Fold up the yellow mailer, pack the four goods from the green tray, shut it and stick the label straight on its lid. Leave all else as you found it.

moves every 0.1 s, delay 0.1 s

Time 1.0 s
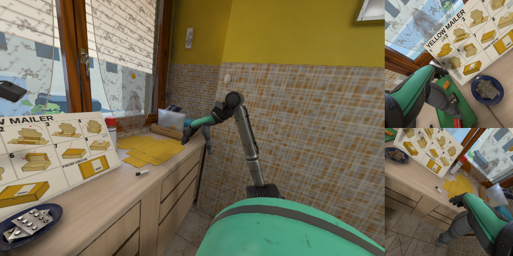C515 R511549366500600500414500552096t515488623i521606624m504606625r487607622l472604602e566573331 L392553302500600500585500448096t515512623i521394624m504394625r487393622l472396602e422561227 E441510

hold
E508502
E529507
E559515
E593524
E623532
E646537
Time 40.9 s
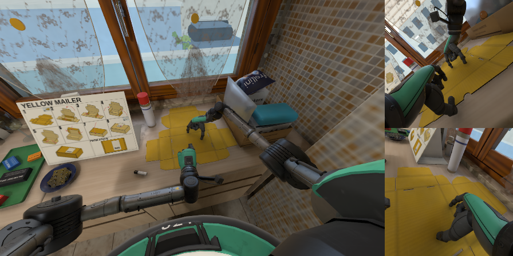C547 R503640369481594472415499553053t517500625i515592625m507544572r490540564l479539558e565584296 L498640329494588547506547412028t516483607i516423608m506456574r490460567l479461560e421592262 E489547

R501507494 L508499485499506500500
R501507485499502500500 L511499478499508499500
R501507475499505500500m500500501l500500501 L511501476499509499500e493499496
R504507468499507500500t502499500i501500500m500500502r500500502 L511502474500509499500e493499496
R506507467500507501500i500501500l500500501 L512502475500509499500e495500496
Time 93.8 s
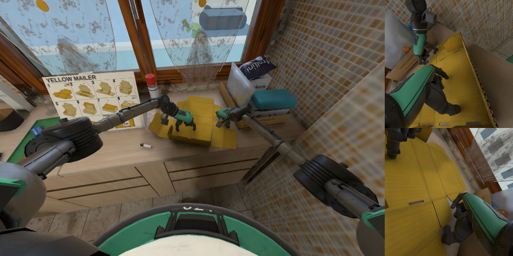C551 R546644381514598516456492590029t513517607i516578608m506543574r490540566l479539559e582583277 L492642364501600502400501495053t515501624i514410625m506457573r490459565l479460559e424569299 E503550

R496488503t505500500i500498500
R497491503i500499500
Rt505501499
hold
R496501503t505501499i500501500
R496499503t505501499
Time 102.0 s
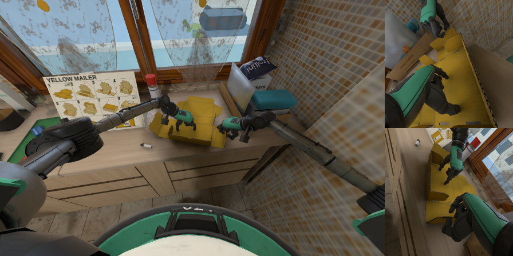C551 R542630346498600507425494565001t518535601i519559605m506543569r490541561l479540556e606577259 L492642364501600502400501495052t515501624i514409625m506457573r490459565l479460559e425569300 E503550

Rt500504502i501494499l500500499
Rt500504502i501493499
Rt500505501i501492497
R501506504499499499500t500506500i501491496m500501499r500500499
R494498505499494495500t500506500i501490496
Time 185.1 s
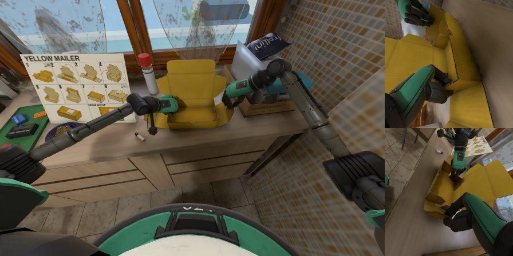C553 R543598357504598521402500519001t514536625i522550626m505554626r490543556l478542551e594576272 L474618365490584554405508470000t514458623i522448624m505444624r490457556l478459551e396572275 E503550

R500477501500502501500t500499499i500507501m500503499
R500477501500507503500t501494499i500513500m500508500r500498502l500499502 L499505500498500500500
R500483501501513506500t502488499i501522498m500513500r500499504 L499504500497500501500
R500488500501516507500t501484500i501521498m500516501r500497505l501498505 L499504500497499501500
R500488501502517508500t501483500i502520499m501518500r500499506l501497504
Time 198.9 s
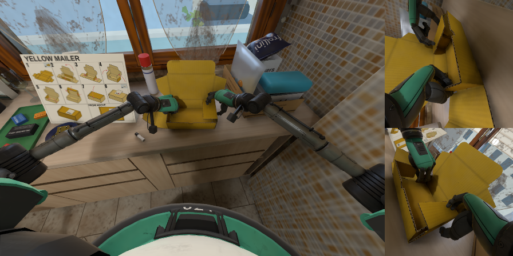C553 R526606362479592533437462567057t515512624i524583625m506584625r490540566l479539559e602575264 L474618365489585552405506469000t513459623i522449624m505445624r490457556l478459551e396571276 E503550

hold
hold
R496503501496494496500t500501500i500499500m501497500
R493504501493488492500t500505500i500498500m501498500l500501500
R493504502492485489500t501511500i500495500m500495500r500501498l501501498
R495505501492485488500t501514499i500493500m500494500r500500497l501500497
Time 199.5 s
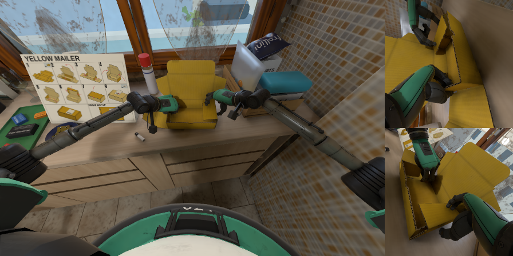C553 R524607362482595525428470562055t515513624i524582625m506584625r490540566l478539559e600572270 L474618365489585552405506469000t513459623i522449624m505445624r490457556l478459551e396571276 E503550

R496505500492486487500t501514498i500492499m500492499l501500497
R496506499492486487500t500495500i500501500m501496501r500500502l500500502
R496505499493486487500r500500502l500500502
R496505500493486487500i500503501m500497501
R498505500495490488500t500498500m500496500l500500501
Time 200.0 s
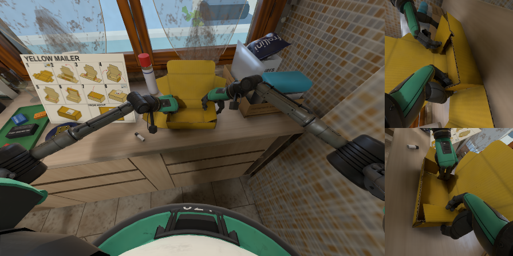C553 R523609361499599511410495543050t515515624i524579625m507580625r491540565l479539559e593567280 L474617365489585552405506469000t513459623i522449624m505445624r490457556l478459551e396571276 E503550

R499505501497495488500t500501500r499500501
R500505501499497488500t500502500m500496500
R500505502499498488500t500503500i500498500m500498500
R500509501499499486500t500505500i500497500m500497500r500500499
R501512501499500485500t500507499i500496499m500497499r500501498l500500498
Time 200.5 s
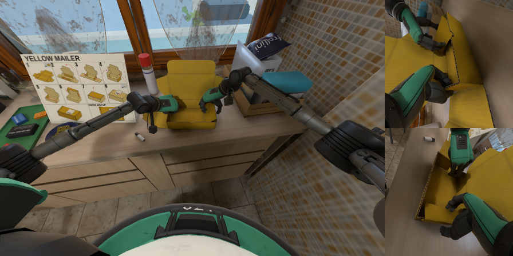C553 R523610361518598508407515535047t515516624i524577626m507578625r490540566l479539560e587564286 L474617365489585552405507469000t513459623i522449624m505445624r490457556l478459551e396571276 E503550

R502511500499501489500r500500497l500500497
R505509500499501494500t500499500i500501500m500499502r500500501l501500500
Rl500500501
Rm500499504r500500502
Rl500500501
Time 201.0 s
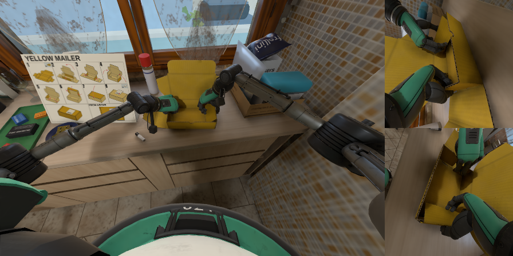C553 R522611362529595509409525534044t515517624i524576626m506577623r490540566l478539559e585563288 L474617366489585552405507470000t513459623i522449624m505445624r490457556l478459551e397571276 E503550

R506507500498501502500
R506504500498501507500m500500504
R506502500499501508500 L501503500498499500500
R505503500499501505500 L500501501495499500500
L500499502493500500500
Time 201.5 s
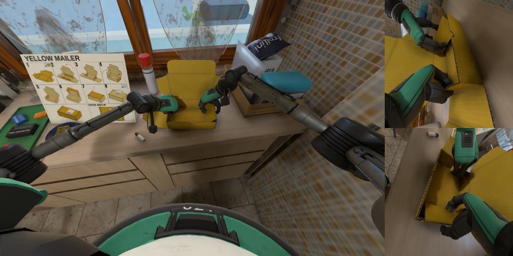C553 R522610361520598509407516534046t515517624i524576626m506578628r490540566l479539560e587564286 L474617365489586550405506469000t514459623i522449624m505445624r490457556l478459551e397571277 E503550

Rm500497500 L500497503492500500500
Rm500497499 L500496503492500500500
L500496503493500500500
Rm500497499 L500497502495500500500
Rm500496499
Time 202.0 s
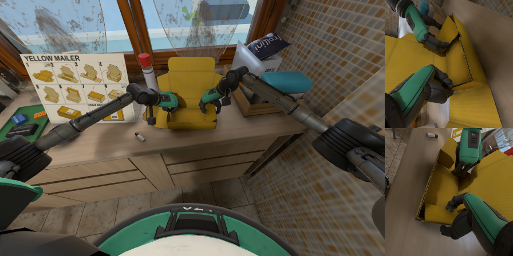C553 R523611361520598508407516534045t515517624i524576626m506578626r490540566l479539560e588564285 L474615366489591539405502469000t514459623i522449624m505445624r490457556l478459551e399569280 E503550

Rm500496499
R502502500m500496499
Rm500496499
Rm500496499 L500500500t505473486i497515492m500514493
Lt502490497i499505498m500505498
Rm500495499 L500499500t500501500i499499500m501500500
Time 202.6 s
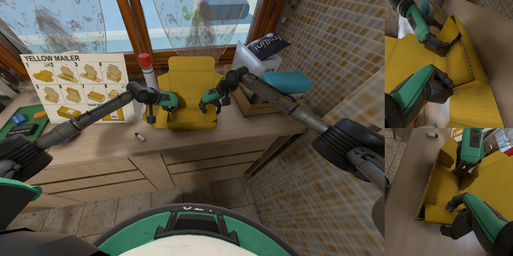C553 R523611361520598508407516534045t515517624i524576626m506578626r490540566l479539560e587564286 L474615366489592539405502469000t512460623i525450624m502445624r490457556l478459551e399569281 E503550

L500498500t501501500m502499500
L501495499t501501499i500497500m501498499
Rm500497499 L502487495t501501499i500497500m500498499
L503478493t502506500i500493501m500494500r500501501l500501501
Rt500502500 L502477494t502514501i500487501m501488501r500501502l501502503
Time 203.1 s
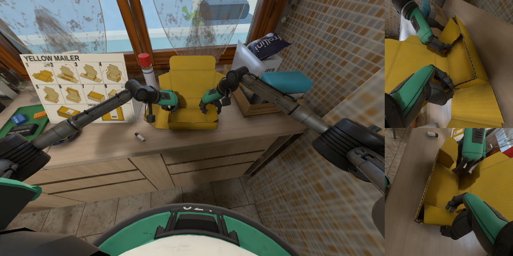C553 R523611361520598508408517534045t515516624i524576626m507575624r490540566l479539560e588564285 L474610364489591539405502469005t513463623i523445624m504441624r490457556l478459551e397568280 E503550

L501483497500499500500t501517501i501482501m501483501r500502506l500502505
Rm500499500 L502488496499493498500t501519501i501480501m501482501r500501504
Rt501503500 L505489494498486495500t500518500i501480500m501482500r500503504l500500502
Rm500499501 L506490492498482493500t500518500i500481500m501482500r500502503l500499503
Rt501504500m499500501 L506490491498481492500t500518500i500482500m501482500r500501503
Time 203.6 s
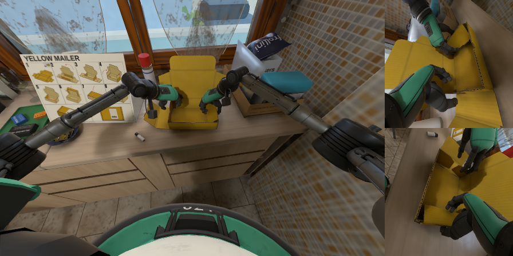C553 R523611361520598508408516535045t515516624i524576626m507575625r490540566l479539560e588564285 L476603361489593535412507454060t515490624i524416625m506414625r490461562l478461556e397567280 E503550

L503491492498481493500t500518500i500482500m500482500
L501492493498481493500t501517499i500485499m500486500l501500502
L499495494498481493500r500499501
Rt501504500m500500501 L498498494498481493500i500496499r500499501e500505496
Rm500501501 L497499495498481493500r500499501l500501501
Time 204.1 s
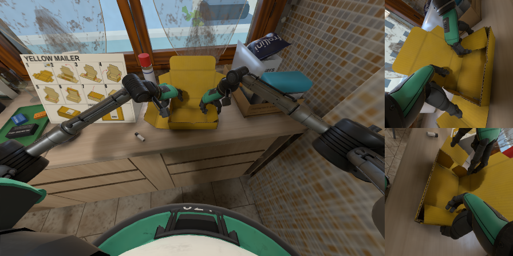C553 R523611361520598508408516534044t515516625i524576626m506575625r490540566l479539560e588564285 L476600357490595528433515427096t515512623i524395624m506394626r490460565l479460559e397571277 E503550

L497500495498481493500r500500501
L498501496498482493500
L498501497498482493500
L498501498498481493500
L498501498498481493500
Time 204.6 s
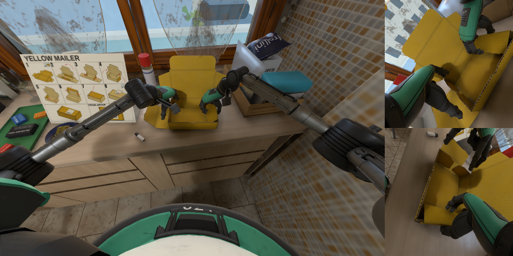C553 R523611361520598508408516535044t515517625i524576626m506576626r490540566l479539560e588564285 L475600355494597522463518409096t516512623i524394624m506394626r490460566l478461560e399575275 E503550

Rm500500499 L499501499498482493500
Rt501504499 L498501499498482494500
L498501500498481494500
L498500501499482494500
L499500501499489496500
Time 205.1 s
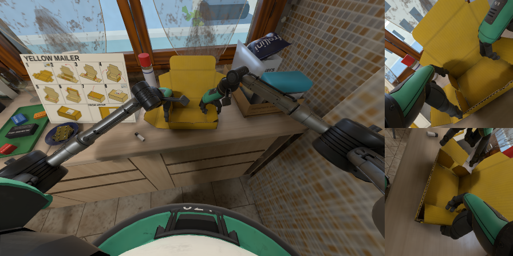C553 R523611361520598508408516535044t515518624i524576626m506577625r490540566l479539560e588564285 L474601355499598518496518402096t516512623i524394624m506394626r490460566l478461560e405580275 E503550

hold
Rm500499501 L500500500500499500500
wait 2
Rt501503500 Li500499500
Lt500504498i500494497m500497498r500500503
Lt499513494i499485492m499489494r499496521l501503507
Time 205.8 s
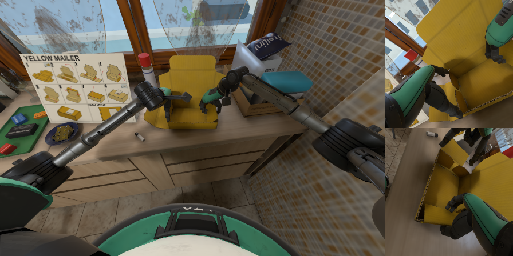C553 R523611361520598508408516535044t515517624i524576626m506577625r490540566l479539560e588564285 L474601355500598518500518402096t516512623i524394624m506394626r490460566l478461560e406581276 E503550

Lt499519488i498481488m499483489r496468545l498488534
Rm500499500 Lt498519486i498481486m498483488r494425541l493450544
Lt498512489i498487488r496419520l490419521
Lt500506493m499491492r501439495l492428494
Lt501503497r503474490
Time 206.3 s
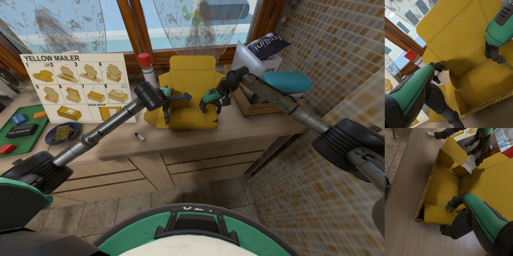C553 R523611361520598508408516535044t515517624i524576626m506577625r490540566l479539560e588564285 L474601355500598518500518402096t514535608i521372609m504374612r485386613l471401603e406581276 E503550

Lm500496497r502490494l501489491
Lt501497504i500505505m500505505r501504504l503505505
L500502500500501500500t500491508i500511509m500511510r500511509l503508508
Rt500503500 L501504500t500488509i500514510m500512510r500512510l501509508
L501506500500501500500t500488508i500509506m500512508r500508506
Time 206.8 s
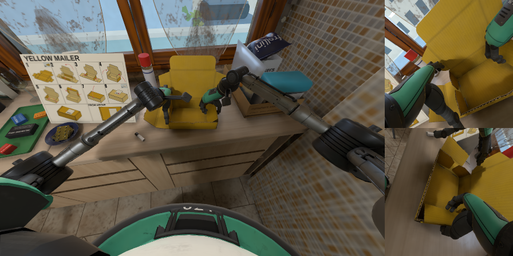C553 R523611361520598508408516535044t515517624i524576626m506577625r490540566l479539560e588564285 L474601355500598518499518402096t515531611i521377614m504377615r488378612l472386595e406581275 E503550

L501506501500501500500i500506504m500506504r500506504
L500506501500502500500t500495503i500504503m500504503
L500505500t500497502i500502501m500501500
L500504500t500503498i500503501m500503501
L500504500t500504498i500501500m500501500
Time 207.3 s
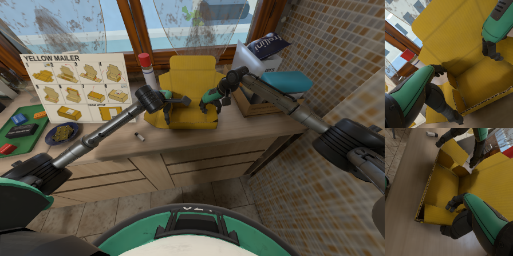C553 R523611361520598508408516535044t515517624i524576626m506577625r490540566l479539560e588564285 L475604355500598518497518402096t515520619i521386620m504386621r488386618l471389598e405582274 E503550

L500505500t500499500i500499500m500499500
L500505500t500496502i500501501m500500499
L500505500t500498501i500500501m500499500
L500504500t500499501i500502501m500501501
Li501500500m500500501
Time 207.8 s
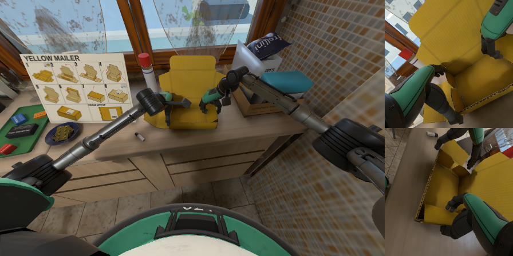C553 R523611361520598508408516535044t515517624i524576626m506577625r490540566l479539560e588564285 L475607355500598518497518402096t515520619i521387620m504386621r488386618l471389598e405582274 E503550

Rm500498499
L500500500
hold
hold
L501501501
L503504502
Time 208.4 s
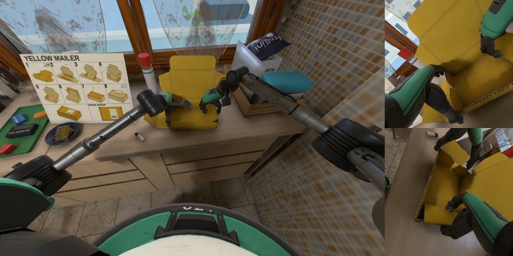C553 R523611361520598508408516535044t515517624i524576626m506577625r490540566l479539560e588564285 L475607355500598518497518402096t515519619i521387620m504387622r488386618l471389598e405582273 E503550

Rm501498500 L503506502
L502507501
L500507499
L500506499t500499500
Rm499498501 L501507497m500501500
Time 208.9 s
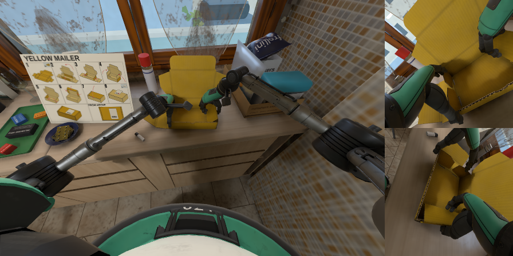C553 R523611361520598508408516535044t515517624i524576626m507576625r490540566l479539560e587564285 L476610355500598518497518402096t515520619i521387620m504385621r488386618l471389598e406583273 E503550

L502509496
L502510494m500503501
Rt501503500 L501511494m500505502
L500510495m500508503
Lm501509504
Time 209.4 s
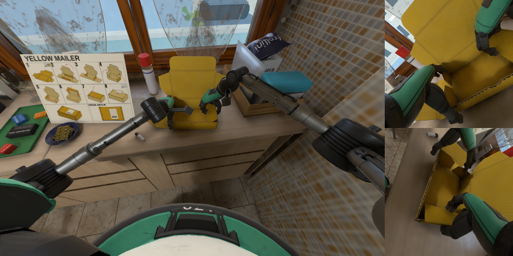C553 R523611361520598508408516535043t514518625i524576626m506576626r490540566l479539560e587564286 L476612353500598520497520402096t515519619i521387620m503381619r488386618l471389598e406584271 E503550

Rm500499499 Lm501509504
Lm501509504
Rt502503499 Lm501508503
Li500501501m501506502r500501501l500501501
Lt500495503i500507504m500507504r500507504l500506504
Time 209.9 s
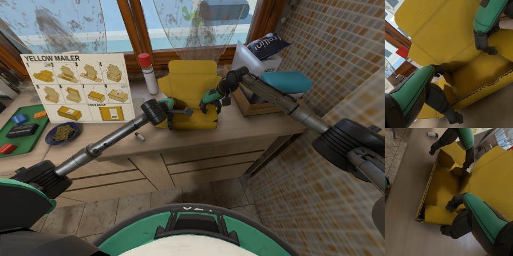C553 R523611361520598508408516535043t515518624i524576626m506577625r490540566l479539560e587564286 L476612353500598521497521402096t515519619i521387620m504386621r488386618l471389598e405584271 E503550

Rt502502500 L500508500t500489505i500512505m500512504r500512504l501510507
Li500508503r500509503
Lt500492503i500505502m500513504l500503502
L499509500t500502499i500502500m500509502r500503500l500501500
Lt500499500i499505501m500502500l500501500
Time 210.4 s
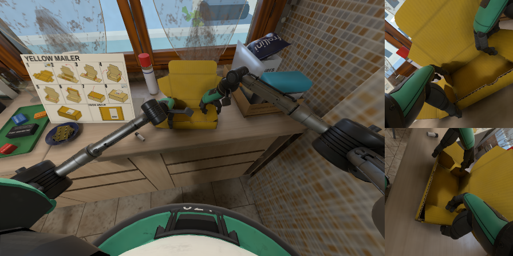C553 R523611361520598508408516535044t515518624i524576626m506576625r490540566l479539560e587564286 L477611353500598521497521402096t515509624i521397625m504387622r488397622l472398604e406584271 E503550

Lt500494501i499507501m501503500
Rm499499500 Lt500489503i500507502m501505502
Ll500500501
Lt500490502i500506500m500510504r500503500l500503502
Lm500510504
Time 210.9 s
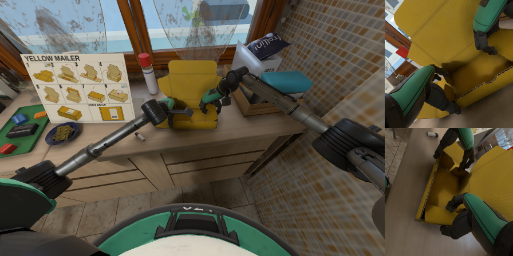C553 R523611361520598508408516535044t515518624i524576626m506577625r490540566l479539560e587564286 L477612353500598521497521402090t515502626i521406627m504386621r488399622l472399604e406584271 E503550

hold
Li500501500r500502500
Lt500496501i500501500m500510504
R500501501500501499500t501502500m500498500
R501503500500501496500
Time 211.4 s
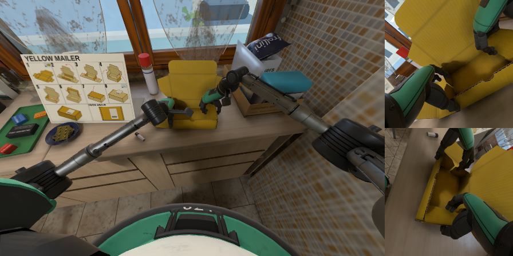C553 R523611361520598508408516535044t515518624i524576626m506577625r490540566l479539560e587564286 L477612353500598522497522402085t515499626i521411627m503387622r488403622l472403606e405584271 E503550

R502506498499501492500i500499500m501499500
R501508498499500489500t500505499i500497499m500497499r500500499l500500499
R501508500499500489500t500507499i500496499m500497499r500500497l501500497
R500506502500500492500
Rt500506500i500497500m500497500r500500497
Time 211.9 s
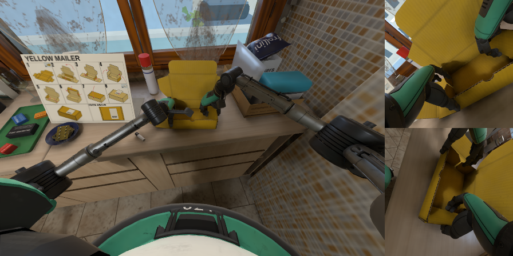C553 R524613360534594507411530535037t515522624i523573625m506575625r490540564l479539558e585563288 L477612353500598522497522402084t515499627i521411627m503387622r488403622l472403606e406584271 E503550

Rt500504500r500500497l500500498
Rt501502500i500500501m500499500l500500498
Rt501500500r500501498l500501498
Rt501499500i500502500 Lm501510503
Rm500500501r500501501l500500501 Lt501498500i500499500
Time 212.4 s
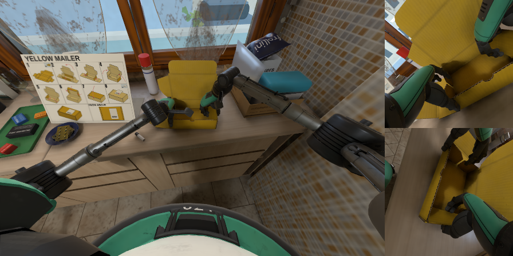C553 R524614360536593507412531535037t515521624i524572626m506574625r490540561l479540555e584563288 L477612353500598522497522402084t514498627i521411627m503386622r488403622l472403606e405584271 E503550

Rm500501501
Rr500500502l500500502
Rr500500502 Ll500501500
Rt501500500l501500502 Lr500501500
hold
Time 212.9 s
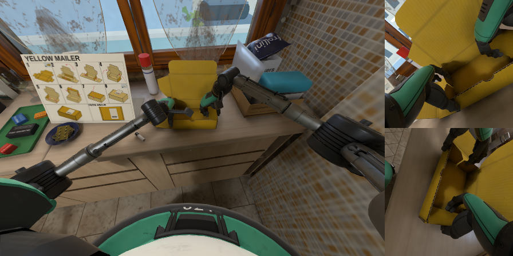C553 R524614360536593507412531535039t515520624i524573625m506575626r490541563l479540557e584563288 L477612353500598522497522402085t515499626i521410627m504387622r488404622l472404606e405584271 E503550

Rr500500501 Lt500498501
hold
Rt500503500m500499499
R501503501499501496500t501512498i500495499m500495498r500500499l500500499 Lt500498500
R501505501499501493500t502523495i499490498m500489497r500500497l500500498
R501505502500500494500t502524494i499489498m500487497
